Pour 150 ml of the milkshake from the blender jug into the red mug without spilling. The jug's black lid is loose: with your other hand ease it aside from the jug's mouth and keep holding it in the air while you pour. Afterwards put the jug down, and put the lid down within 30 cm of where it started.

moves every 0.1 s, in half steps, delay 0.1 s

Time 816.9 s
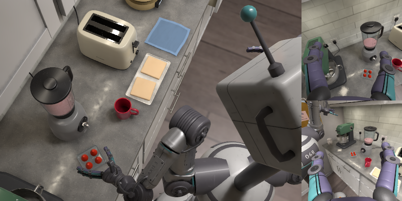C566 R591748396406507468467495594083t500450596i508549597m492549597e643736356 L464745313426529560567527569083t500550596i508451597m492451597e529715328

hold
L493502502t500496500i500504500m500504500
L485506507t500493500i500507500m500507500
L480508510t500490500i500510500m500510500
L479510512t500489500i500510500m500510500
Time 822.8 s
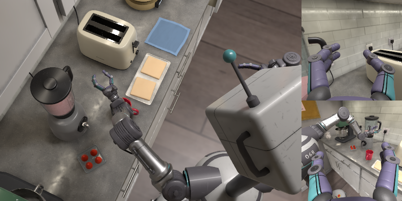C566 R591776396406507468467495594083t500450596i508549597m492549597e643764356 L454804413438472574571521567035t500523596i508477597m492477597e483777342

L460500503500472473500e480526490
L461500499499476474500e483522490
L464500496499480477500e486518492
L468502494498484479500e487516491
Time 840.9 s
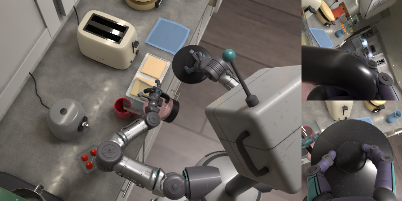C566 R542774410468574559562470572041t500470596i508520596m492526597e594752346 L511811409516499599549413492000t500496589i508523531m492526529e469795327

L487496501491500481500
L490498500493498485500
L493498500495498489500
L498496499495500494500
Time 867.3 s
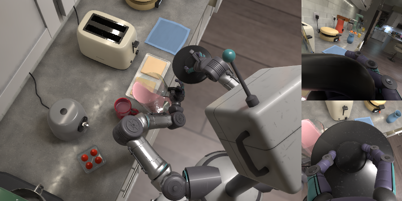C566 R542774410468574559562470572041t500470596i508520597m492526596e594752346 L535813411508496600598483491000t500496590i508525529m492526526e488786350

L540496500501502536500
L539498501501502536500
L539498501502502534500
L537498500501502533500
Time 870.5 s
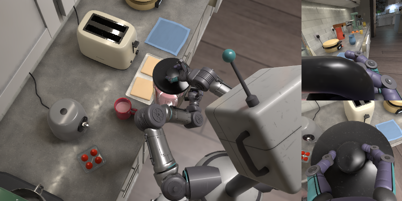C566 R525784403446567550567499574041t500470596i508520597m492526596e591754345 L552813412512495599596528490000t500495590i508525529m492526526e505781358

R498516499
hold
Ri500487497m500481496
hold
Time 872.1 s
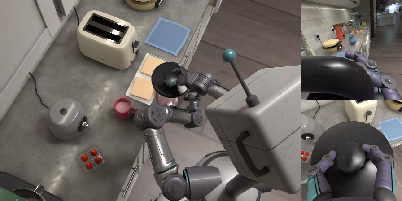C566 R525790403445567550567500574041t500470596i508520597m492526596e591754345 L552813412512495599596528490000t500496590i508525529m492526526e505781358

R502506497498500496500
R501504498496500495500
R498504499495500494500 Lt500498499
R498506499495500494500
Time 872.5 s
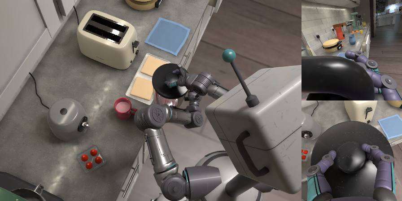C566 R525791403448571548567499574041t500470596i508520597m492526596e590755346 L552813412512495599596528490000t500496589i508525529m492526526e505781358

R498506499495500496500
R500508500497500498500
R500512500
hold
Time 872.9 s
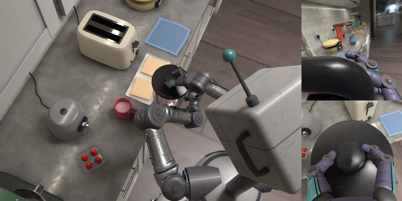C566 R525793403449573546567500574041t500470596i508520597m492526597e589756347 L552813412512495599596527490000t500496589i508525529m492526526e505781358

L500496500497500510500
L500496500498500513500
L501494498499500514500
Lt500497499
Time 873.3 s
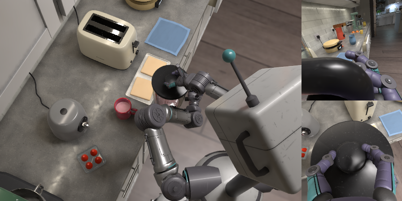C566 R525793403450573546567500574041t500471596i508520597m492526597e589756347 L552813412512494599595530490000t500496589i508525529m492526526e505781358

hold
R500502497i500486496 L501496498496500509500
hold
hold
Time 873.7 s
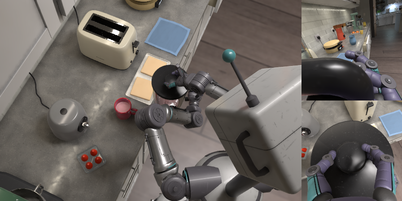C566 R525793403449573547567499574041t500470596i508520597m492526597e589756347 L552813412512494599595530490000t500496590i508525530m492526526e505781358

hold
hold
hold
Rt500517497i500487496m500482496
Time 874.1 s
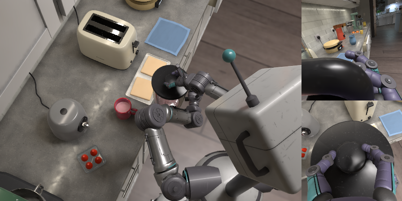C566 R525793403449573547567499574041t500470596i508520597m492526597e589756347 L552813412512494599595530490000t500496590i508525530m492526526e505781358

Rt500508500i500494499m500492499
Rt500499500i500501500m500501500
hold
hold
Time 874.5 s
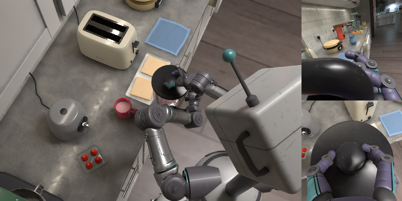C566 R525793403449573547567499574044t500469596i508520597m492528597e589756347 L552813412512494599595530490000t500496590i508525530m492526526e505781358

Rt500499500i500502500m500501500
Rt500498500i500503500m500501500
Rt500495500i500508500m500505500
Rt500492500i500517500m500508500
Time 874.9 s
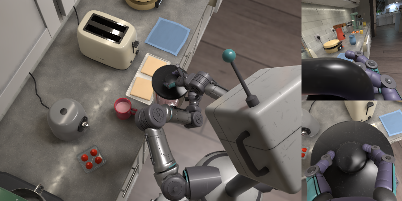C566 R525793403450573547567499574048t500467596i508522596m492530597e589756347 L552813412512494599595530490000t500496590i508525530m492526526e505781358

Rt500490500i500524499m500510500
Rt500489500i500528497m500511500
Ri500516498m500509500
Rt500497500i500503500m500508500
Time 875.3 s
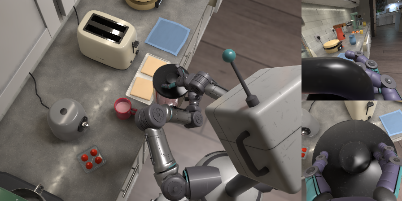C566 R525794403450573546567499574080t500454596i508549595m492542597e589756347 L552813412512494599595530490000t500496590i508525530m492526526e505780358

Ri500495502
R501500498t500501500
Rt500501500
L501496498497500510500
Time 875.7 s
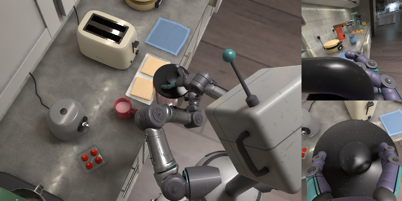C566 R525794403450573546567499574080t500455596i508545597m492547597e589756347 L552813412512494599595530490000t500496590i508525530m492526526e505780358

R501490498m500499500
R501478498t500503501i500498501m500498501
R502462497t500510502i500492502m500492502 L500496497497500510500
R506448495t500516502i500487502m500488503
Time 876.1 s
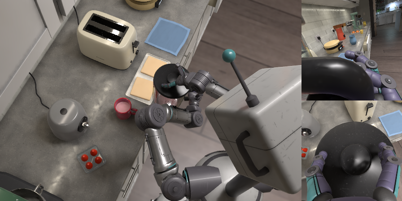C566 R525789403450573546567500574074t500458597i508542598m492544598e589756347 L552813412513495599594532490000t500496590i508525530m492526526e505780358

R516444492500502500500t500497499i500502499m500500499
R531448488498506499500
R551460485498510499500 L496494499498498506500
R566476481500514500500e551458471 L487492501497496508500e487504498
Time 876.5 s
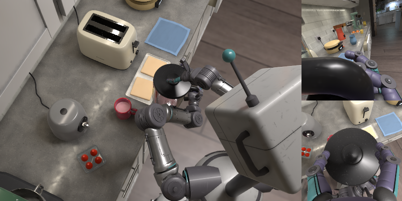C566 R531779401452574548570500571075t500457596i508543597m492543597e594751343 L551813412512494599594532491000t500496590i508525529m492526526e505780358

R573486482500516500500 L474492501497494508500e483502493
R573488482498516499500 L464490501497492508500e484490488
R570490482498516499500 L455488504499490509500e479486485
R567490482498516499500 L446486505499486509500e471488482
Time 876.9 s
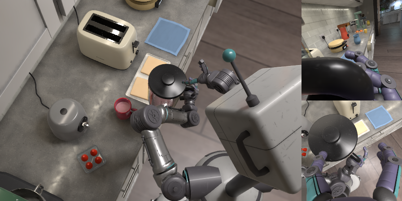C566 R547776397458574553578500562078t500455596i508544597m492544597e605743335 L544812413506494600594533496000t500496590i508525529m492526526e500780356

R554492487500512500500 L434482506497484510500e468488476
R537494490500508500500 L425482507496482509500e466484472
R520496493 L414480509497480508500e465484470
L407478509499478509500e463486466
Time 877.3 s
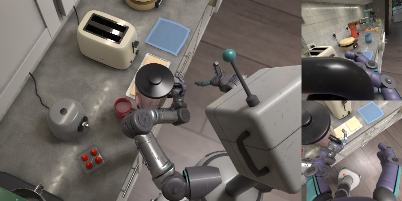C566 R556775395462574555582500557078t500455596i508544597m492544597e610741331 L527809415493494600594534509000t500496590i508525530m492526526e491778350

R503498500 L403476511497476510500e464488464
R501498498 L403476511496476509500e467488464
L402478508497476508500e470492466
L402478505495478506500e473492466
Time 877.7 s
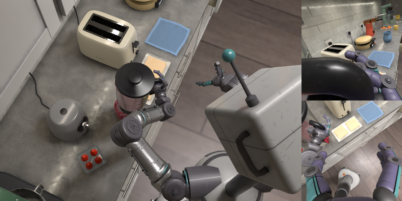C566 R556775395462574555582500557078t500455596i508544597m492544597e610741331 L505804417476492597590535526000t500496590i508525529m492526526e483777343

L404476506495478506500e475494467
L404476506495478506500e478498472
L402478505495478506500e483498475
L402478505495478506500e487500481
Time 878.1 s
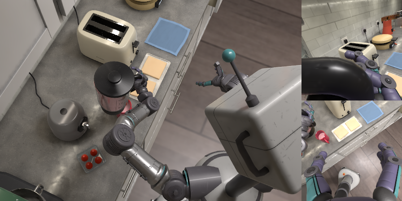C566 R556775395462574555582500557078t500455596i508544597m492544597e610741331 L483800419460492591585535540000t500496590i508525529m492526526e478777336

L404478506494476505500e492496484
L404476506494476505500e496498492
L405480505494478505500e498500496
L406486503494480505500e499504502
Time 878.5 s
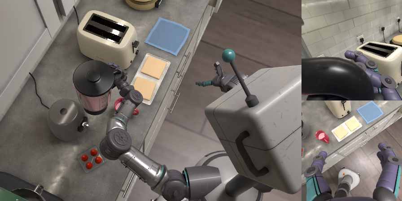C566 R556775395462574555582500557078t500455596i508544597m492544597e610741331 L461797420445492583577535554000t500496590i508525529m492526526e476779334

L409490503495480504500e501506508
L410494501495480504500e505508514
L416496500494480505500
L423496501494482505500
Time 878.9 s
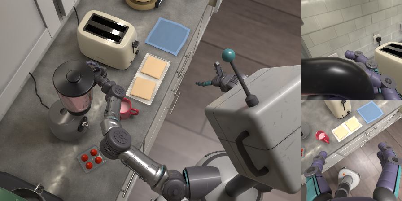C566 R556775395462574555582500557078t500455596i508544597m492544597e610741331 L441796421434491574568535565000t500496590i508525529m492526526e477782337

L433498500493484502500
L440500501493486502500
L451502499493488502500
L460506498493490502500
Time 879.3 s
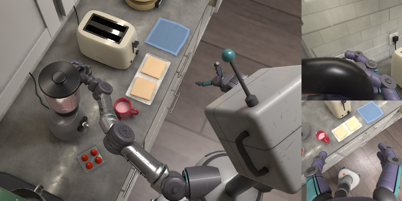C566 R556775395462574555582500557078t500455596i508544597m492544597e610741331 L427797421426490567561535571000t500496590i508525529m492526526e479787342

L470508498493492502500
L478506499
L488502499492496501500
L497498498490498500500
